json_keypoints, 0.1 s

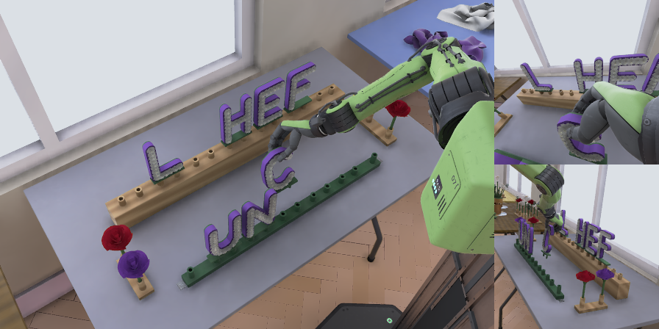R 395 -382 998, 49 45 -75, 57 -81 -11, 24, tips 15 25 124, 21 63 126, 4 63 125, -12 63 122. Base. Camera 459 492 2055, 1 -62 -79, -100 -3 1
{"arm": {"points": [336.1, -435.8, 1087.8, 382.2, -364.5, 1000.2, 407.2, -400.1, 995.3], "thumb": [15.5, 24.7, 124.4], "index": [20.8, 63.3, 125.9], "middle": [4.0, 63.4, 125.0], "ring": [-12.4, 62.6, 121.9]}, "base": [0.0, 0.0, 0.000]}

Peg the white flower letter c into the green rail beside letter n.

{"arm": {"points": [336.3, -435.5, 1089.2, 386.6, -370.2, 1000.8, 403.1, -393.6, 997.6], "thumb": [15.2, 57.7, 112.3], "index": [20.0, 43.1, 118.4], "middle": [4.3, 54.8, 121.2], "ring": [-11.7, 56.2, 120.5]}, "base": [-25.3, 0.9, -0.071]}
